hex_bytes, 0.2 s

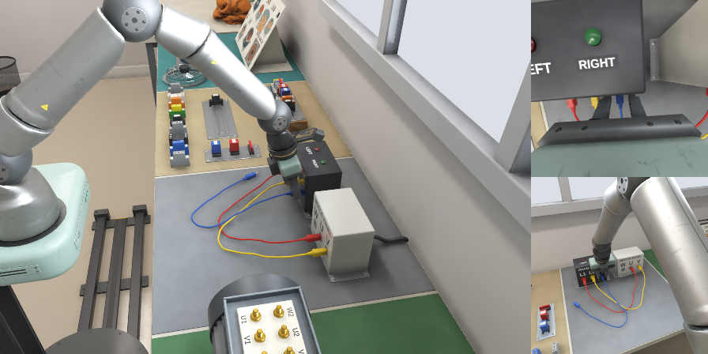R 78 694 878, 26 97 5, 18 0 -98, 30. Base. Camera 753, 0 60 80, 100 0 0

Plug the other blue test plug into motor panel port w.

7F47F57C8800800800BAA800800800
